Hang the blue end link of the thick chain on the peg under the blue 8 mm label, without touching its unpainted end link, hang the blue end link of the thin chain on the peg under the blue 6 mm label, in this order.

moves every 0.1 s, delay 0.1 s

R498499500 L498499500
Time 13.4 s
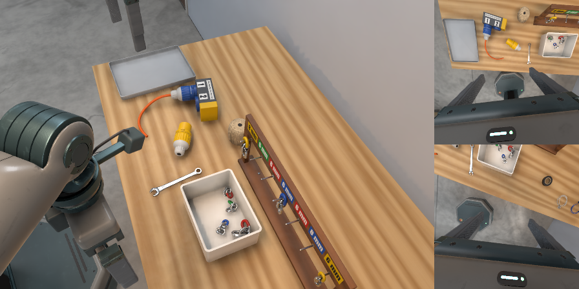C552 R460630304500600500554500416128e421572229 L450616429500600500554500416128e375564468

R498501500 L498501500
R498507500e501507501 L498507500e502509498
R499515500e501515502 L498515500e502518498
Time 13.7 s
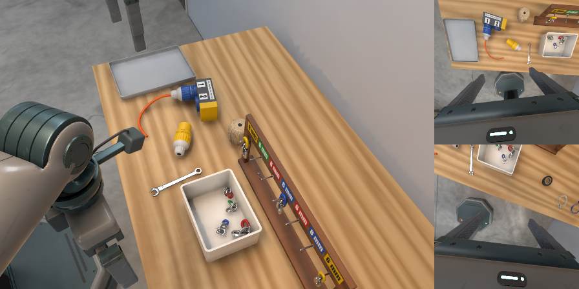C552 R460630304500600500554500416128e421572229 L450617429500600500554500416128e375564468

R499523500e501523501 L498524501e502526499
R499529501e502527501 L499529501e502530500
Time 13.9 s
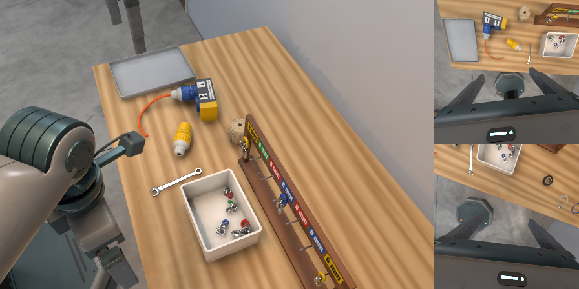C552 R460632304500600500554500416128e421575229 L450619429500600500554500416128e375566468

R498529501e502528500 L499530501e502530500
R498528500e502528501 L498529500e502529500
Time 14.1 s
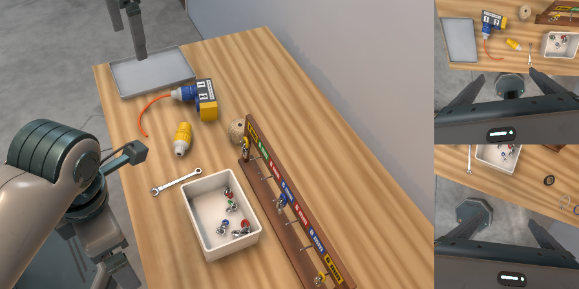C552 R460637304500600500554500416128e421580229 L450624429500600500554500416128e375571468

R498524500e501525501 L498525500e502527499
R498524500e501524501 L498524500e502526499
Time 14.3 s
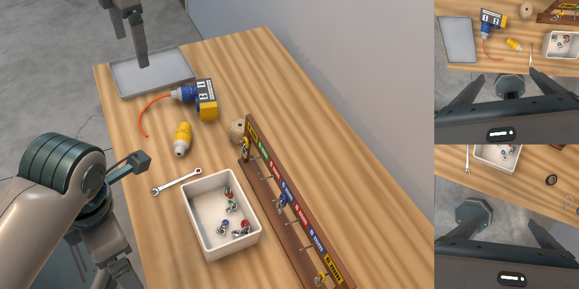C552 R460644304500600500554500416128e422587228 L450631429500600500554500416128e375578468

R498522500e501522501 L498522500e502525498
R498522500e501522501 L498522500e502525498
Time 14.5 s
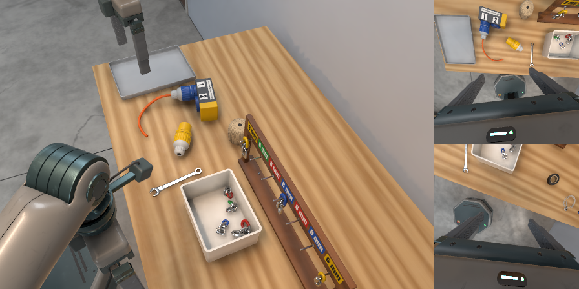C552 R460647304500600500554500416128e422589228 L450634429500600500554500416128e375581468

R499522500e501522501 L499522500e502525498
R499519500e500520502 L499519500e502523497
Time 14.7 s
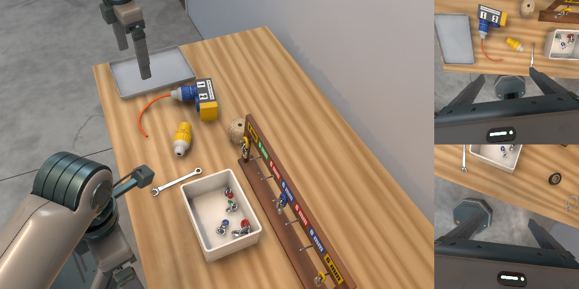C552 R460652304500600500554500416128e422593228 L450639429500600500554500416128e375585468

R499512500e500515502 L499513500e501518496
L498505500
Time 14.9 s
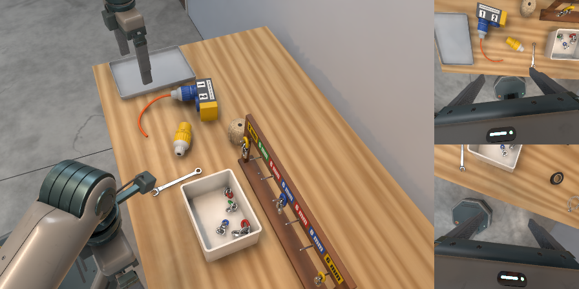C552 R460656304500600500554500416128e421599229 L450643429500600500554500416128e375590468

hold
hold
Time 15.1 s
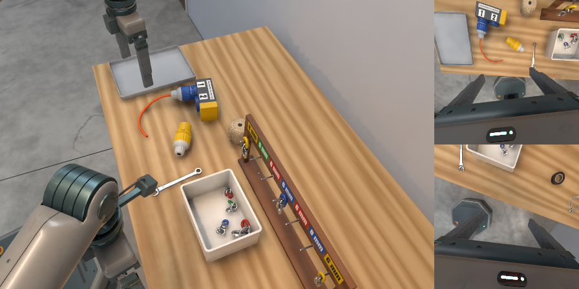C552 R460657304500600500554500416128e421599229 L450644429500600500554500416128e375591467

hold
hold
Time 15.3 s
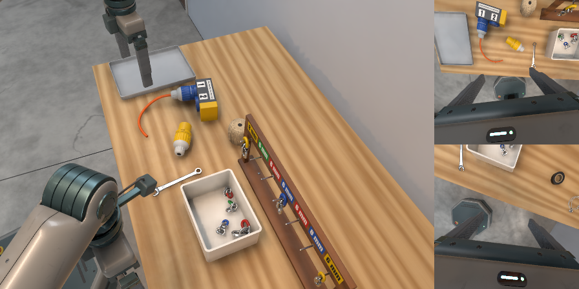C552 R460657304500600500554500416128e421599229 L450644429500600500554500416128e375591467

R506502506502501497460
R516505512504501493460
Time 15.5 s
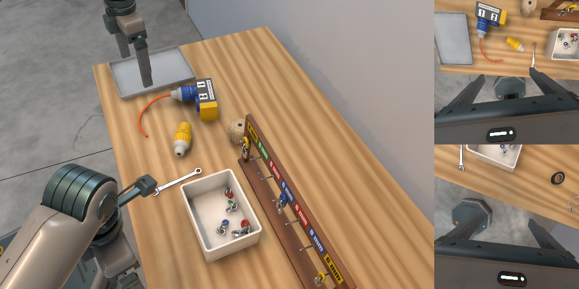C552 R461657304500600501554500416123e421600229 L450644429500600500554500416128e375591467

R529510520506502487460
R539513526508503483460
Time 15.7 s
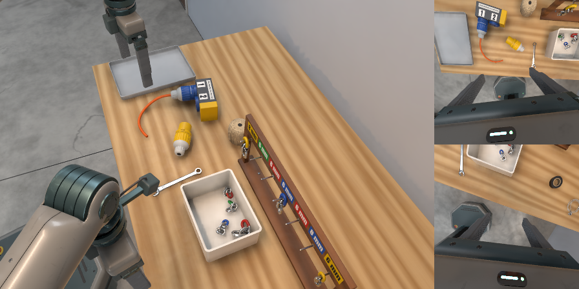C552 R464658306505600503554500416087e422600229 L450644429500600500554500416128e375591467

R545514530510504480460
R547515532511504480500
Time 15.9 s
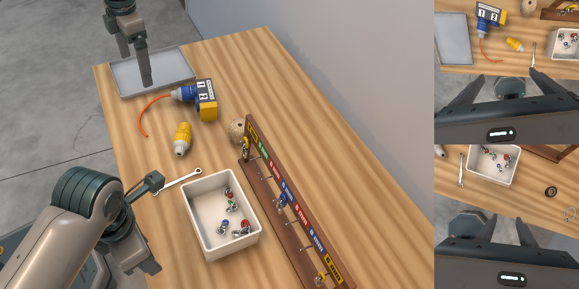C552 R472661311515599507552498414043e423600230 L450644429500600500554500416128e375591467

R547515532511503479500
R547515532511503479500
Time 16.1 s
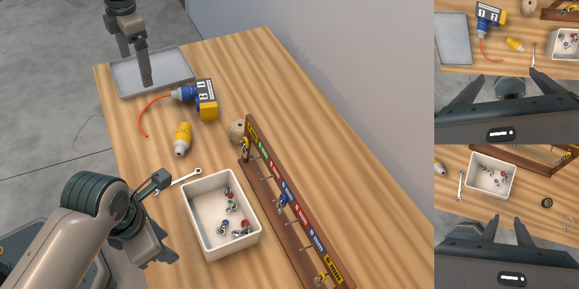C552 R480664316527595513549498413043e425601231 L450644429500600500554500416128e375591467

R547514532511503479500
R547514532511503479500
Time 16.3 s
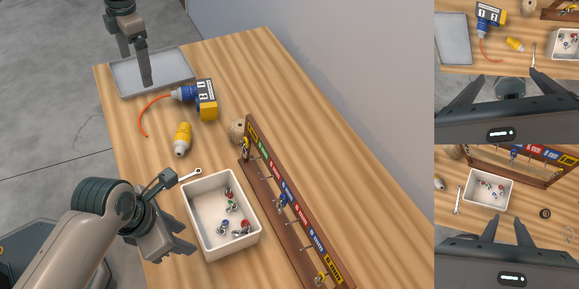C552 R489667322539590518547497412043e427602232 L450644429500600500554500416128e375591467

R548514532511503479500
R548514532511503479500e523510518
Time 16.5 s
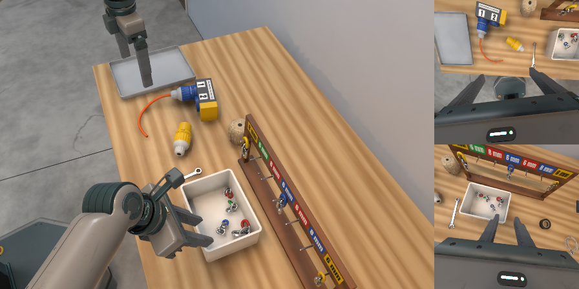C552 R500671329553582523544497410043e431603236 L450644429500600500554500416128e375591467

R548514532511503479500e526514521
R547515532511504479500
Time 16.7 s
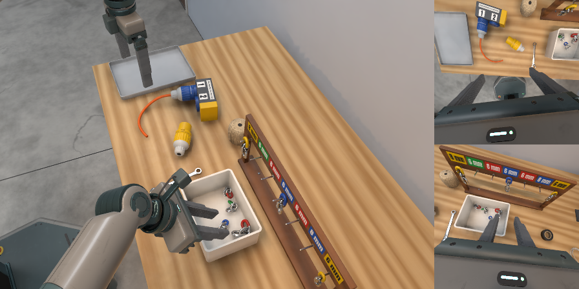C552 R509673334563573526542497409043e436604239 L450644429500600500554500416128e375591467

R547515532512503479500
R545514532511503479500
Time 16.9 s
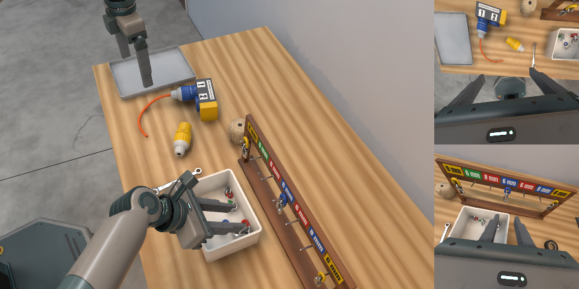C552 R516676338570566528539497408043e438605242 L450644429500600500554500416128e375591467

R537511527510502482500 L498499501
R527508521507501486500
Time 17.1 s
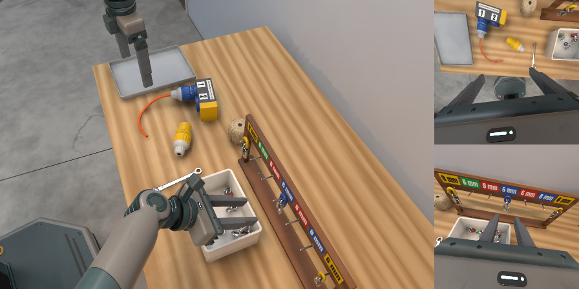C552 R524679344578555530537498407043e444609247 L450644429500600500554500416128e375591467

R515503512505501492500
R506500505
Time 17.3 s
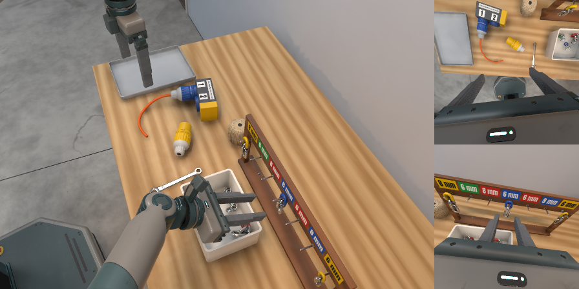C552 R529681347582547532536499407043e449613252 L450644429500600500554500416128e375591468

hold
hold
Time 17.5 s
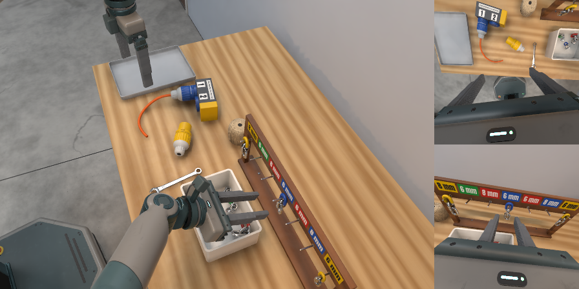C552 R530680348583546532536500407043e449613253 L450644429500600500554500416128e375591468

hold
hold
hold
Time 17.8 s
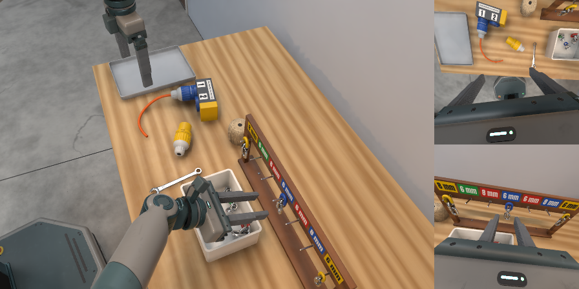C552 R530681348583546532536500407043e449614253 L450644429500600500554500416128e375591468

R498498501
R497497501
hold
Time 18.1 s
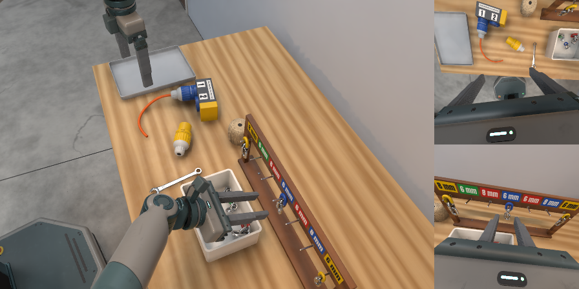C552 R530680348583546532536500407043e449614253 L450644429500600500554500416128e375591468

hold
hold
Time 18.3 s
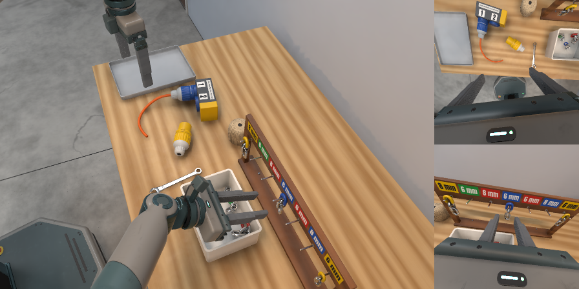C552 R529680348583546532536500407043e449613253 L450644429500600500554500416128e375591468

R505500501
R512501503
R521503506
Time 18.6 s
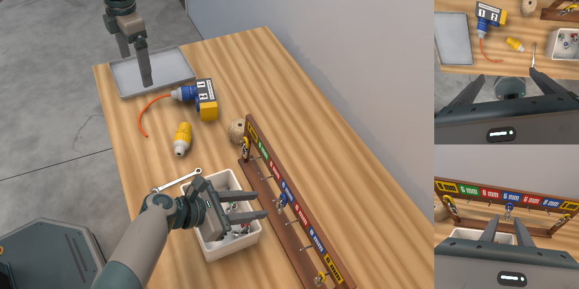C552 R530680348583546532536500407043e450613253 L450644429500600500554500416128e375591467

R526504508
R526504508
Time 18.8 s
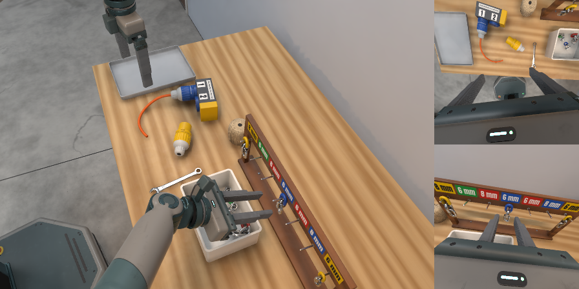C552 R535681349583546532536500407043e452613257 L450644429500600500554500416128e375591467

R522502507
R515500505
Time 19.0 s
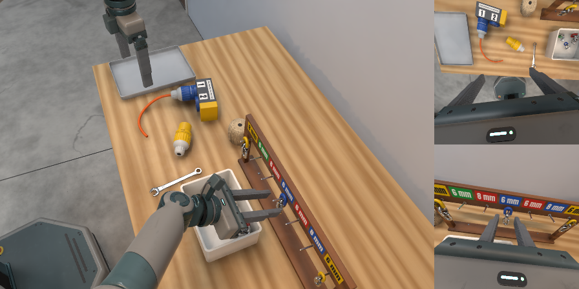C552 R539682350583546532536500407043e453612259 L450644429500600500554500416128e375591467

R509499504
hold
